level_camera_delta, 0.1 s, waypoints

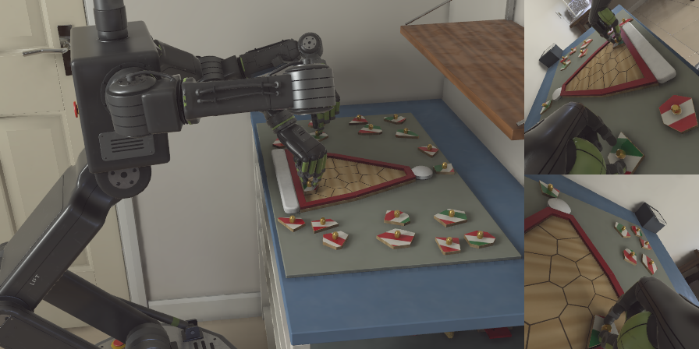R 81 717 1410, 0 100 0, 81 0 -58, 1, tips 15 34 124, 17 56 125, 6 45 63, -10 42 56, -22 42 51. L 122 716 1733, -1 100 -1, -25 1 97, 11, tips 15 -28 125, 15 -65 126, 6 -43 74, -10 -40 66, -22 -39 60. Base. Camera 757, -2 44 90, 100 4 0

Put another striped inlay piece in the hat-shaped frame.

R499502500500500501499t502514495i502486494m500500500r500500500l501500500 L499508500500500500501t500501500i500500500m500500500r500500500l500500500 B500500500
